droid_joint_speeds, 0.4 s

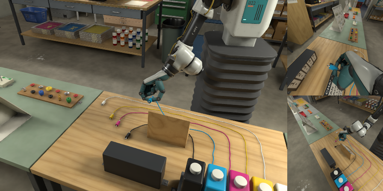R joints 0 21 117 -16 -101 113, 399 -423 191, 49 -1 -87, -24 -96 -12, 1, tips 18 35 105, 19 57 107, 6 45 63, -10 43 56, -22 42 51. Torso joints 447. Base. Camera 1098 -396 703, -82 -7 -56, -10 99 3

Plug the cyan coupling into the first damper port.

[0.59, -0.56, -0.58, -0.33, 0.04, -0.22, 1.00, -0.005, -0.017, 0.017, -0.005, 0.017, 0.015, 0.000, 0.000, -0.004, 0.001, 0.003, -0.002, -0.001, 0.002, -0.002, 0.000, 0.000, 0.000, 0.000]
